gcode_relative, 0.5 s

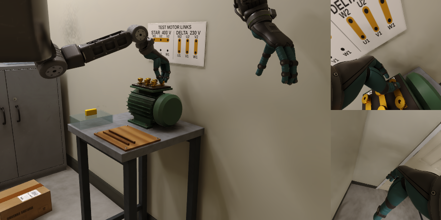R 631 -74 278, 4 2 -100, -7 -100 -3, 96, tips 15 -12 123, 21 106 124, 4 106 125, -13 107 122. L 577 481 187, 3 -10 -99, -97 -25 0, 26, tips 39 -24 124, 21 -65 125, 4 -64 125, -12 -65 122. Base. Camera 32 -580 370, 46 85 -26, 88 -47 2

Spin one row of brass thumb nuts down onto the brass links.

T2 G91 G1 X-19.1 Y70.8 Z0.2 A0.0 B0.0 C0.0 S19.7
T2 M100 (thumb) -3.3 -1.3 -0.7
M100 (base) 0.0 0.1 0.2
